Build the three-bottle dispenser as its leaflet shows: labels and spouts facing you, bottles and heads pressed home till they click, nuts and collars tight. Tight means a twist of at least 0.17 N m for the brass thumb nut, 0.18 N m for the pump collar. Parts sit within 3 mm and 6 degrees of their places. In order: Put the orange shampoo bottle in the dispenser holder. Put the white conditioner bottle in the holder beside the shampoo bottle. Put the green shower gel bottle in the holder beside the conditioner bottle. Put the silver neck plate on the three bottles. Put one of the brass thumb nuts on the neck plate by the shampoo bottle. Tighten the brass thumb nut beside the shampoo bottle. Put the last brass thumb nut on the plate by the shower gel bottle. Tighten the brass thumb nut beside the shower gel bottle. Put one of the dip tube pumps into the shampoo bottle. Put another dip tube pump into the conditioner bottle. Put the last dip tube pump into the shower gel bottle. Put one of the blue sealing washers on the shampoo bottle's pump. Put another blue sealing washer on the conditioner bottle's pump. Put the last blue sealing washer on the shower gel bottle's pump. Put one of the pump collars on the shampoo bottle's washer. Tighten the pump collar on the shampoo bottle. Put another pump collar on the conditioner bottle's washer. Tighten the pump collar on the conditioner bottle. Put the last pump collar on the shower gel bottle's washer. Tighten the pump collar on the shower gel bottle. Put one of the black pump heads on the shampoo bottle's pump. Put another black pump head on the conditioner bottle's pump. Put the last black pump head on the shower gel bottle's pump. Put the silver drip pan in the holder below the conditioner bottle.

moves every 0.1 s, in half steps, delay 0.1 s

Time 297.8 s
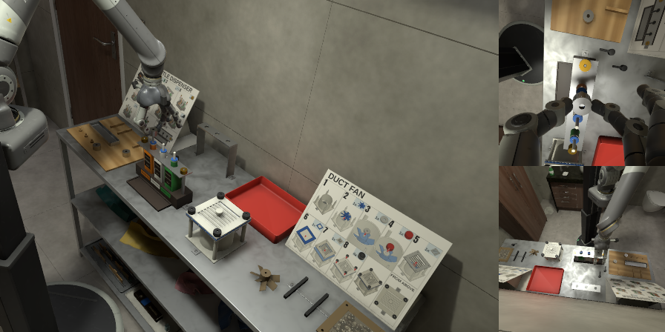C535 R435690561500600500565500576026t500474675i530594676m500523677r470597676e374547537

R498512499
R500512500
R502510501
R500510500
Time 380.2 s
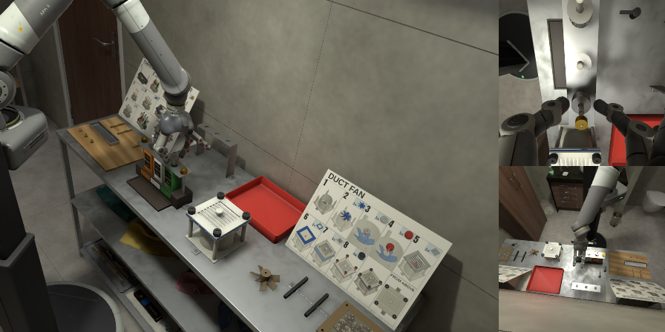C535 R458700538500600500552500585038t500468676i530625657m500529678r470623658e398553526

R498498499500398500500
R500498500500402500500
R500504500500416500500
R500506500500434500500
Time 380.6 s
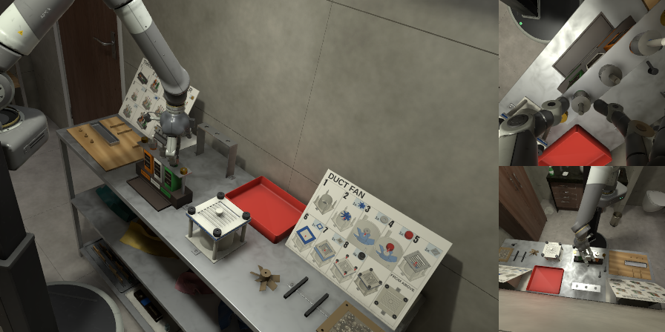C535 R458700537500600500481500598038t500468676i530625657m500529678r470623658e402551518

R498504499500464500500
hold
R499500502
hold
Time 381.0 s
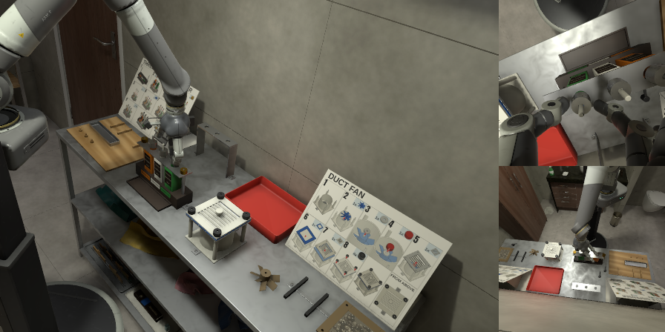C535 R458700537500600500465500594038t500468676i530625657m500529678r470623658e403551517

Rt500505500m500495500
Rt500506500
Rt500506500m500495500
Rt500502499i500499501m500498499r500501499
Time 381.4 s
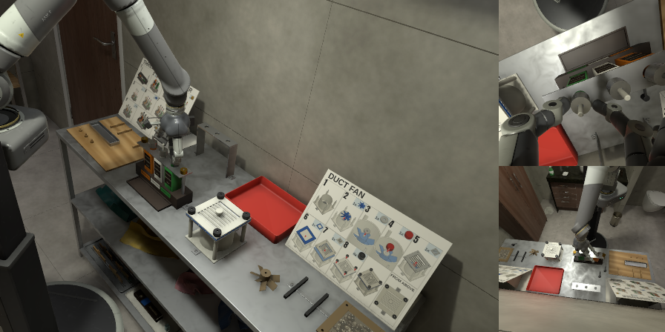C535 R458701537500600500466500594031t500471676i530625657m500525678r470623658e403551517

Rt500504498i500496504m500494498r500499500
R499500502t500508497i500493506m500489496r500495504
R499500502500504500500t500509497i500493506m500487496r500492506
R499500502500526500500t500511497i500492506m500487496r500493505
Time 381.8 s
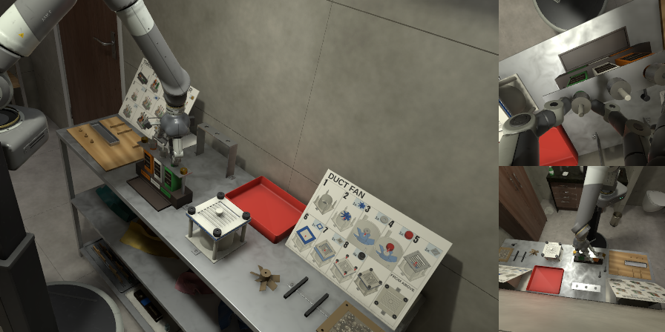C535 R458701537500600500466500594027t500472676i530620661m500523677r470617664e403551517

R500500500500554500500i500492506r500495503
R500500500500580500500i500492506r500499501e484506533
R500500500500598500500i500492505r500501499
R500500500500606500500i500492505
